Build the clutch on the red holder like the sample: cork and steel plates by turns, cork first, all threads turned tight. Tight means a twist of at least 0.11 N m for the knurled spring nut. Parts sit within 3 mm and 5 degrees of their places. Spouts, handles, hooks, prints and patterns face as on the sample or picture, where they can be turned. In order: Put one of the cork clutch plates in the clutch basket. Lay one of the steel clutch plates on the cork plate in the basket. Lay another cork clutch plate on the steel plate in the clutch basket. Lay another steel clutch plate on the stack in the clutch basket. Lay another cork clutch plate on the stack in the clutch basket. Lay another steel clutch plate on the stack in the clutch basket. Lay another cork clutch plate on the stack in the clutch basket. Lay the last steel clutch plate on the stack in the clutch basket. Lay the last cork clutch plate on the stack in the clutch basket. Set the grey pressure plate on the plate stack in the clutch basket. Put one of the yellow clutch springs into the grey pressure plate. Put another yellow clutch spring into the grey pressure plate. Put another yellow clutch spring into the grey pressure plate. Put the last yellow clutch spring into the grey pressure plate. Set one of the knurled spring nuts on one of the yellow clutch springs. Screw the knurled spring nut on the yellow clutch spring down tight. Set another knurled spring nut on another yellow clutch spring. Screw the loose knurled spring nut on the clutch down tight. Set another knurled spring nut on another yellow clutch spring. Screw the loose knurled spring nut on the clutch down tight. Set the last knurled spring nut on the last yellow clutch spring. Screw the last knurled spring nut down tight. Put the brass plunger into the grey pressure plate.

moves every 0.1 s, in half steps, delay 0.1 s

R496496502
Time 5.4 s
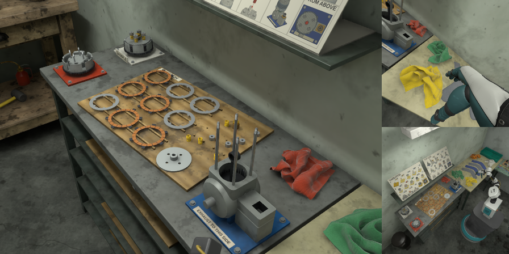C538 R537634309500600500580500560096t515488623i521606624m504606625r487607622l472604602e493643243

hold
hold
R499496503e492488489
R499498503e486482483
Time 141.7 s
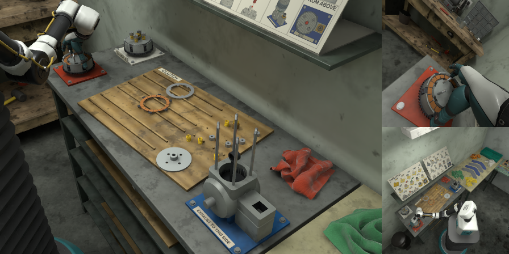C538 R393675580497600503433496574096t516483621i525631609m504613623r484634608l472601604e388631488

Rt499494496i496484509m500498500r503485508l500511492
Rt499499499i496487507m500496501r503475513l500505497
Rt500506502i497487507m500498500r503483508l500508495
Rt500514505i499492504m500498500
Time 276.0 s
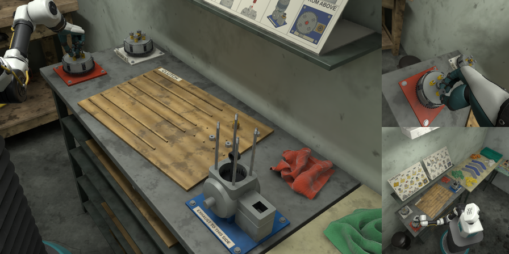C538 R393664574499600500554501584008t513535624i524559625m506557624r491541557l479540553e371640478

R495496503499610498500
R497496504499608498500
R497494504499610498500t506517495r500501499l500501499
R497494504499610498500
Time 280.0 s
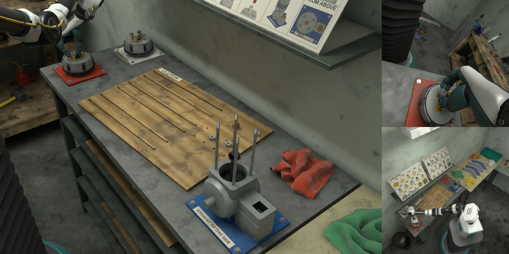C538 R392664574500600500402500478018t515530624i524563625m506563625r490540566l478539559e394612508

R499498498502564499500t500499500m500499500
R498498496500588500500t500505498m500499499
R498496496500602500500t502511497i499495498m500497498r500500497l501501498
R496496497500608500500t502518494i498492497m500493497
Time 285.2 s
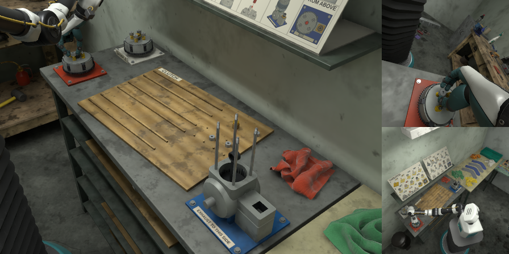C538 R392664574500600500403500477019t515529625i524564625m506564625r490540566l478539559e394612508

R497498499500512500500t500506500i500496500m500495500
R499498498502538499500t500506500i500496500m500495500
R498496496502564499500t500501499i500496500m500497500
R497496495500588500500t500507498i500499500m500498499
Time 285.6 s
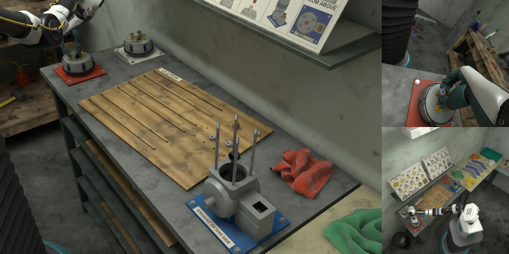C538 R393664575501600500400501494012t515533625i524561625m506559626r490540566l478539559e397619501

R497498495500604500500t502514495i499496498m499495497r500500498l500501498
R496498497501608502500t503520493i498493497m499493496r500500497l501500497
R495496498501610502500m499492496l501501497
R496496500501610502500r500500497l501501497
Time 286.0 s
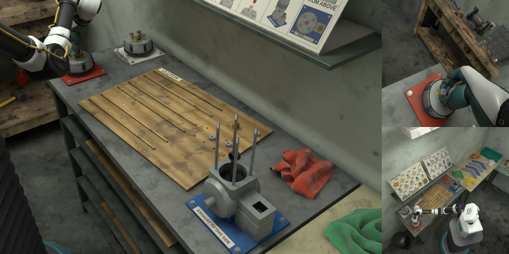C538 R393664574501600500416501554009t514535624i524560625m506558625r490540564l479539558e401630488

R496496500502610499500i499493498r500500497
R496496500502610499500l500500498
R496496502500610500500r500500497l500500498
R496496502499610498500
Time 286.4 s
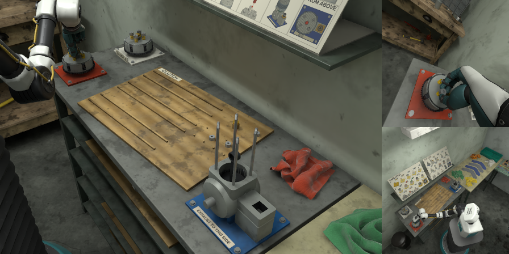C538 R393664574500600500478500598008t514535624i524559625m505558624r490540561l479540555e390640476

R496496502499612498500t504518494r500501497l500501498
R496496502499610498500
R496496502499610498500
R497496504499610498500i498493497r499501498l500501498
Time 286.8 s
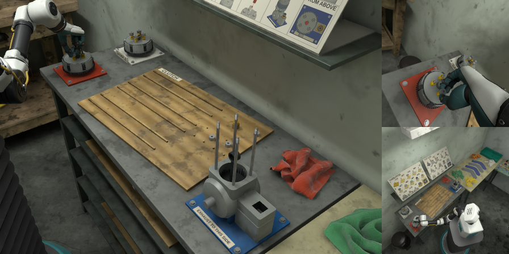C538 R392664574499600500553500585008t514535624i524559625m505558624r490541558l479541552e371640478

R499496503499612498500
R499496503499612498500
R498496501497610499500r500502499
R498494501497610499500
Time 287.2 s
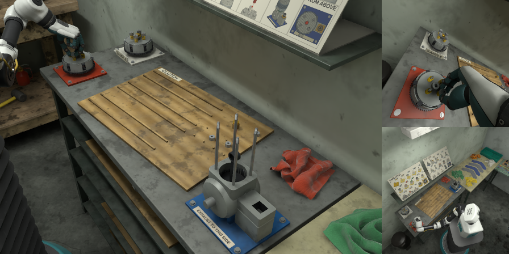C538 R392664574499600501598501522008t514535624i523559624m505557624r490542556l478542551e363632490

R500494500497604499500
R499494498497568499500
hold
hold
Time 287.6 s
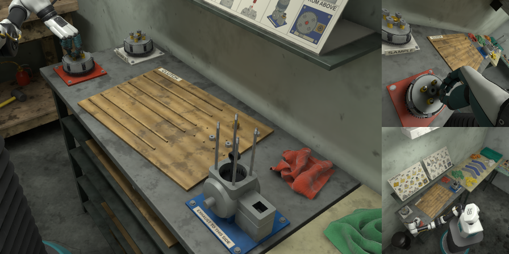C538 R392664574500600501590500457008t514535624i523559624m505558625r490543555l478542550e364618505

hold
R499494498499496498500t502509498i500496499m500496499
R499494498499490498500t499500500i500499500m499500500
R499490498500478500500t500498500i500502500m500502500
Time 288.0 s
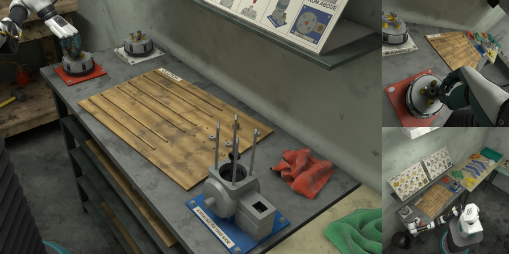C538 R392664574500600500590500456009t514535624i523559625m505558625r490543555l478542550e364618505

R499488498500462500500t500497500i500503500m500504500
R499490498500434500500
R496494497500408500500i500501500
R496496497500394500500i500498500
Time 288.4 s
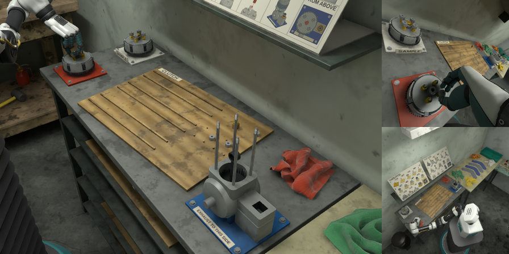C538 R393663575500600500598500483015t514531625i523562625m505561625r490543555l478542550e363624499

R498496496500390500500
R499498498502390499500t500499500i500500501m501501500r500498504l500498504
R499498498502390499500t501499500i500502500l500499503
R499496498501392497500i500502500m501501500r500498507l501498506
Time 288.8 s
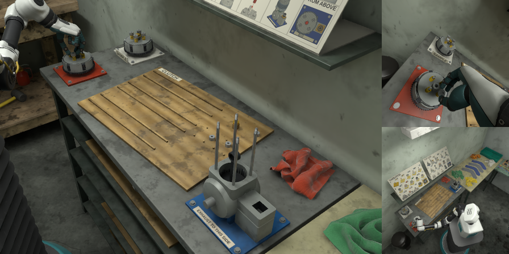C538 R392663574499600500583501556015t514531625i523561625m505562625r490543556l478541551e365636484

R499496498499390498500
R497496499500390500500i500501500m500501500r500499504l501499504
R497496499501390502500r500499503l500499502
R496498497501390502500r500500502l500500502
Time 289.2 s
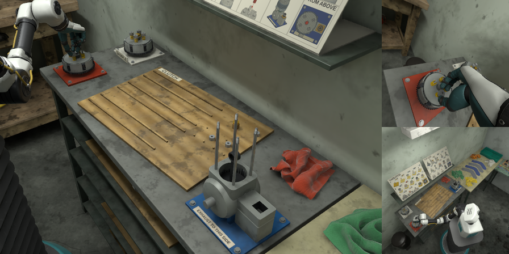C538 R393663575501600500520500598018t515530625i523563625m506563625r490541563l479539557e378641477

R498498496498390501500r500500502
R499496498498390501500
R499496498498392501500
R497496499499392503500l500500501
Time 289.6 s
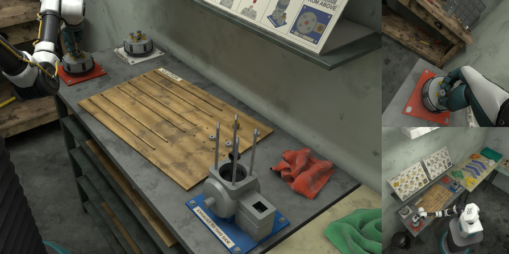C538 R392663574501600500445501583018t515530624i523563625m506564625r490540565l478539559e397636480

R497496499499390503500
R499494498498392501500
R499494498500400500500
R496498497500420500500
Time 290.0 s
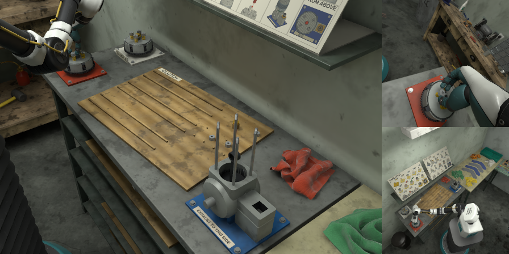C538 R393663575501600500402501522018t515530625i523563625m506564625r490540566l478539560e399624496

R496504495500442500500
R497504495500466500500
hold
hold
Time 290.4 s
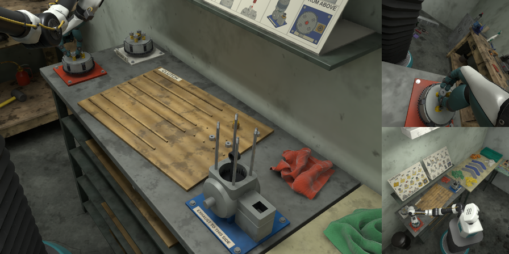C538 R392664574500600500403500478018t515530625i523563625m506564625r490540566l478539560e394613508

hold
R499496498500504500500t500504500i500498500m500497500
R497496499500512500500t500506500i500497500m500495500
R499498498499538498500i500497500
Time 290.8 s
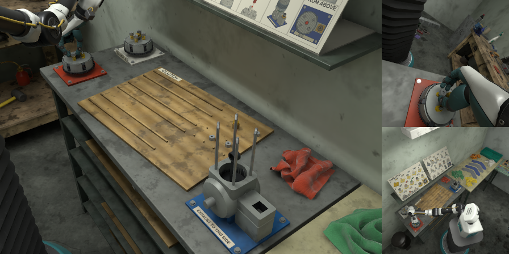C538 R392664574500600500402500478016t515531625i523562625m506563625r490540566l478539560e394613507

R498498496499564498500t500500499i500496500m500496500
R498498496500588500500t500503499i500501500m501500500
R498496496501604502500t502510497i499497499m500497498r500500499l501500499
R498496496501610502500t503518495i499495498m500495497r500500497l501500497
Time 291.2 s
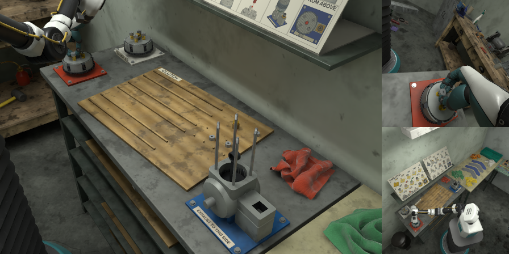C538 R393664575501600500402501517012t514532624i524560625m506559625r490540566l478539560e399623497

R496496495503610501500t504520493i499492497m499492496
R493496499502610499500t504518494r500500497
R493496499500610500500i499491497r500500497l501500498
R493496499501610502500t505517494l501501498
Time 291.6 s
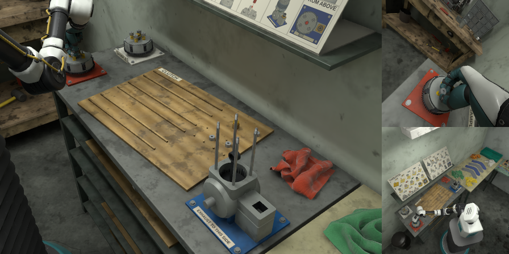C538 R393664574501600499450501587008t513536624i524560625m506557624r490540563l479539557e394638478

R494496501502612499500m500495498r500500497l501500498
R494496501502612499500t506518494r500500497l500500498
R495496503502610499500
R495496503499610498500t507518494i498492497r500501497l500500498
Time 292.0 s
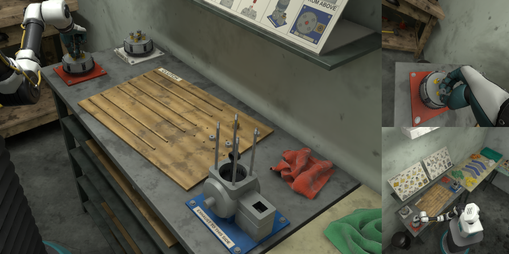C538 R393664574499600500526500596008t513536624i524560625m506557624r490540559l479540554e375641476

R495496503499610498500
R495496504499612498500
R495496504501612497500i498491497r499501499l500501499
R497496504501610497500
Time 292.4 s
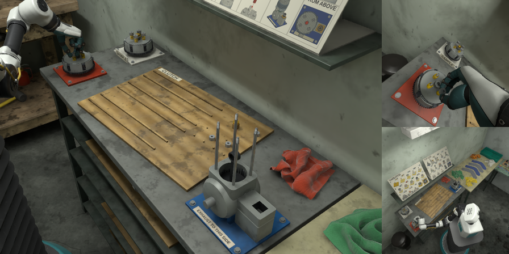C538 R392664574499600500587501550008t513536624i524560625m506557624r491541557l479540552e364635486

R498496505500610500500
R498494505500612500500r500502499l500501499
R500494504499604498500
R501494502499568498500
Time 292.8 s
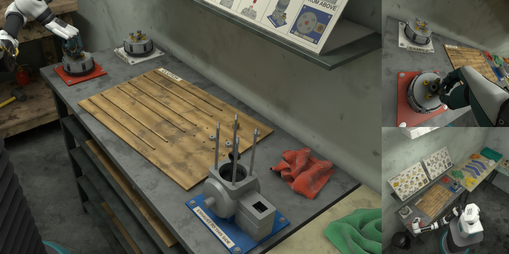C538 R392664574499600500599501484008t513536624i524560625m506557624r490542556l478541552e363625498

hold
Rt507518494
hold
Rt506513496i498492498m500496499
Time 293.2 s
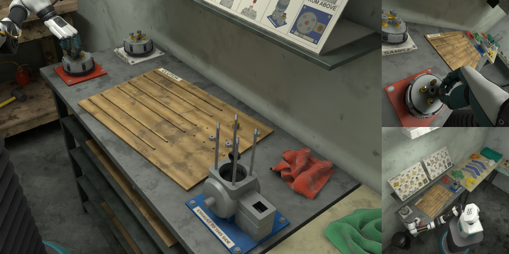C538 R392664574500600500590500455008t514536624i524560625m506557624r490543556l478541551e364618505

R503494501500496500500t502505499i499497500m500499500
R503494501500490500500t500499500i500501500m500501500
R501490502502478499500t500497500i500503500m500503500
R501486502501462497500t500497499i500504499m500504499
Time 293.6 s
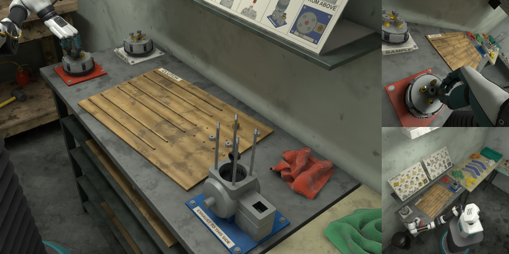C538 R392664574499600500591500458010t514534625i523561626m506557625r490543556l478541551e364618505

R500486500502432499500m500503500
R497492499500406500500i500499500
R497496495499394498500t500499500
R497496495499390498500t501499500i500499500m500501500r500499502l501498503
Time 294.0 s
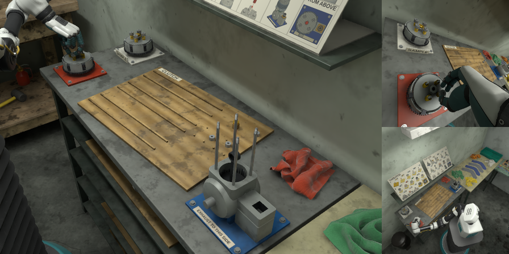C538 R392663575499600500599501511016t513531624i523564625m506561624r490543556l478541551e363631491

R498498496500390500500m501502500r500498506l501498505
R499496498502390499500i500501500r500498505l500499504
R500496500502390499500m501502501r500497504l500500502
R497496499502392499500m500501501r500498503l500500502
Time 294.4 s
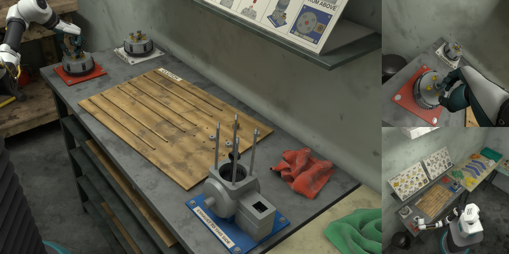C538 R392663574500600500570500571018t514530624i523563625m506563624r490541561l479539555e367638481

R497496499500392500500r500499503
R497496499500390500500
R499498498500390500500r500500502l500500502
R499498498500390500500t501499501r500501502
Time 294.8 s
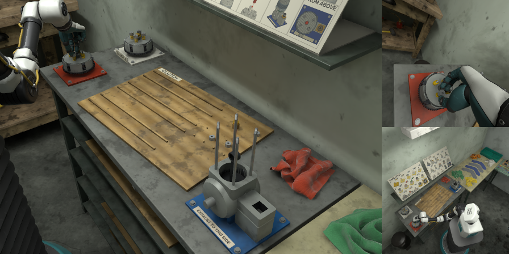C538 R392663575501600500500500600018t514530624i523564625m506564625r490539564l478539557e383641476

R499496498498392501500
R499496498498390501500l501500501
R499496498498390501500
R499496498498390501500
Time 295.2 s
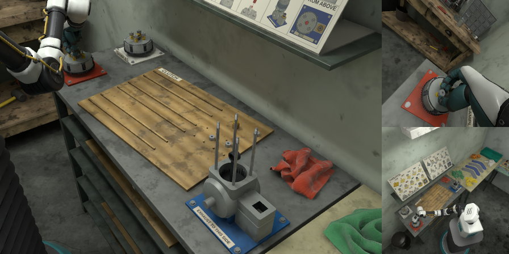C538 R392663574501600500430501571019t515529625i523564625m506564625r490540566l478539559e399634483

R499494498498394501500
R497494499498400501500
R496498497498420501500
R496504495500440500500
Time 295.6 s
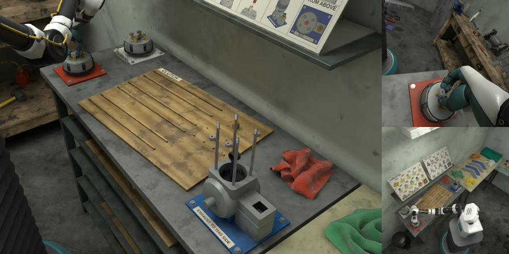C538 R393663575501600500400501505019t515529625i523564625m506564625r490540566l479539559e397620501

R497504495500468500500
R500500496500488500500
hold
hold
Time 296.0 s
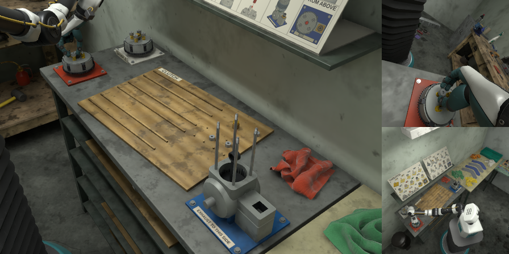C538 R392664574500600500403500477019t515529625i523564625m506564625r490540566l479539559e394612508

R497496499500504500500t500505500i500498501m500496500
R497496499500512500500t500506500i500496501m500495500
R497496499502538499500t500506500i500495500m500495500
R498496496502564499500t500503499i500498499m500499499
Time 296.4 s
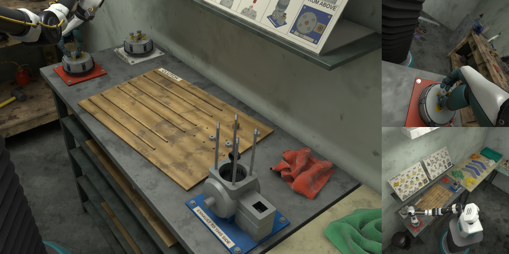C538 R392664575500600500402500480015t515532625i523562626m506561626r490540566l479539559e394612508

R497498495500588500500t500509497i499497498m500498498r500500499l500500499
R498498496500602500500t502515494i499494497m500496497r500500497l500500497
R496496497501608502500t503518493i499491497m500493497
R495496498501610502500t504517494r500500497
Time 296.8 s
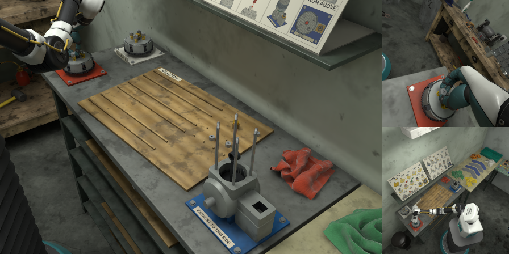C538 R393664574501600500407501536010t514535624i523561625m506559624r490540565l479539558e400627492

R493496499501610502500i498491497r500500497l501501498
R494496501500610500500m499493497l501501498
R496496500500610500500t505517494r500500497l501501498
R496494500502610499500r500500497l500500498
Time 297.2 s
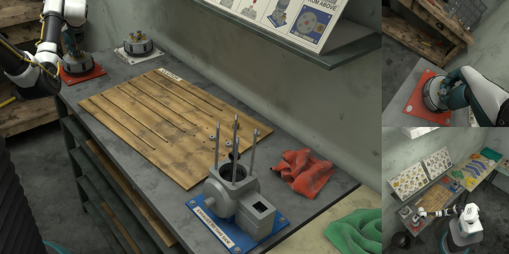C538 R393664574500600500460500592009t514535624i524559625m506558624r490540561l479540555e394638478

R496496502501610497500
R496496502499610498500r500501497l500500498
R496494502499610498500
R496494502499612498500
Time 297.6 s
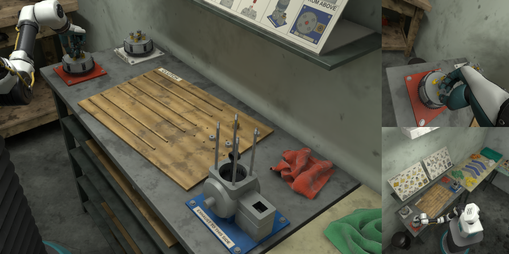C538 R393664574499600500545500589009t515535624i523560625m506557624r491540558l479540552e371640477

R496496502499610498500m500495498r499501499l500501499
R496496502499610498500
R497494504497610499500
R497494504497610499500r500502499
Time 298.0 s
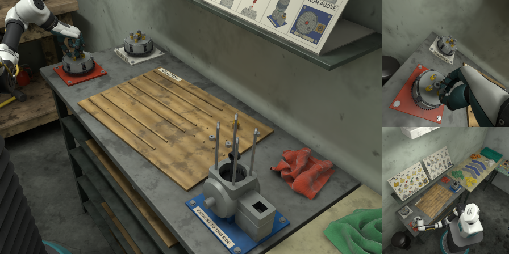C538 R392665574499600501591500541009t515535624i523559625m506557624r490541557l479541551e364635485

R499494503497610499500
R498494501499604498500
R500494500499568498500
hold
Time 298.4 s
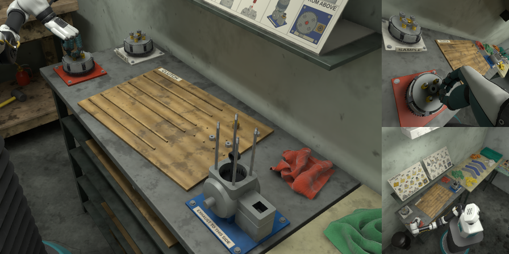C538 R392665574500600501594500467009t514535624i523559625m506558624r490543556l478542551e363621502

R499492498498506501500
Rt505517494m500493497
R500494500
Rt504515495i499493498m500494497
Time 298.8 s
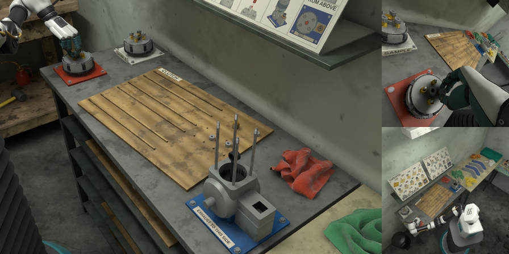C538 R392665574500600500589500455009t515535624i523560625m506558624r490543556l478542551e364617506

Rt504517494i499492498
R500494500500498500500t503513496i499494498m500495498
R500494500500494500500t501504499i499498499m500498499
R500492500500490500500t500499500i500501500m500501500
R500488500499478498500t500497500i500503500m500503500
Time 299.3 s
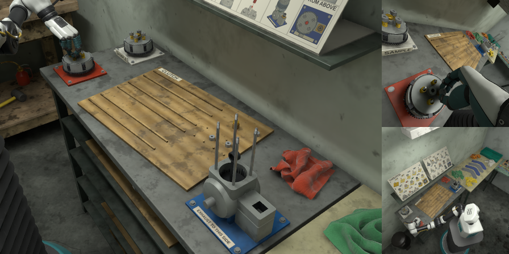C538 R392664574500600500590500457010t515534624i524560625m506558624r490543556l478542551e364618505

R500486500499462498500m500503500
R497488499500432500500i500501500
R496492497500406500500
R497496495500392500500
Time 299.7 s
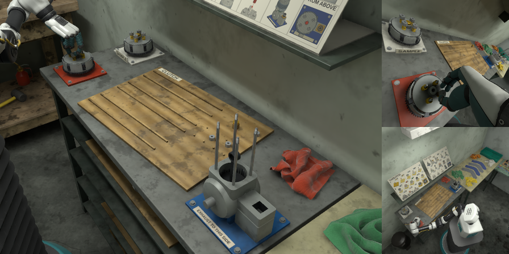C538 R393663575500600500598500483015t515531624i524562625m506561624r490543556l478542551e363624499

R497496495500390500500t500499500m500501500r500499501l500499501
R498496496502388499500i500501500r500499502l500499502
R499496498502390499500m500502501r500498506l500499503
R500496500501392497500r500500505
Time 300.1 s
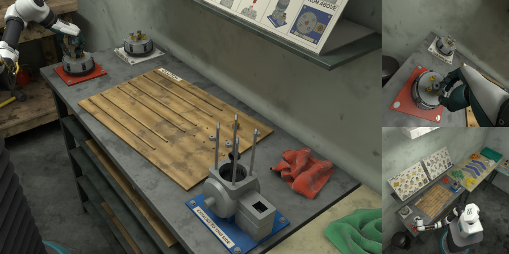C538 R392663574499600500582501557016t515531624i524562625m506562624r490542557l478541552e365637483

R497498499499390498500i500501500r500499503l501499505
R497498499500388500500m500501500r500500502
R497496499501388502500r500500502l501499504
R499496498501390502500r500500502l500500502
